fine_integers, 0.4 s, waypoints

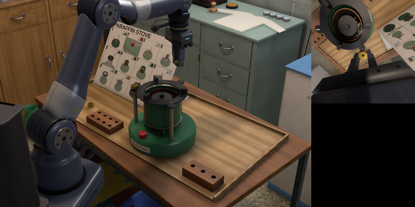R 545 -233 289, 0 0 -100, 68 74 0, 25. Base. Camera -803 -616 946, 81 28 -51, 32 -95 -2
54500,-23316,28879,-11385,-29248,-13,2506,0,0,0

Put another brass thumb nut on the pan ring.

54606,-24250,27696,-11248,-29342,30,61,16,-93,-1
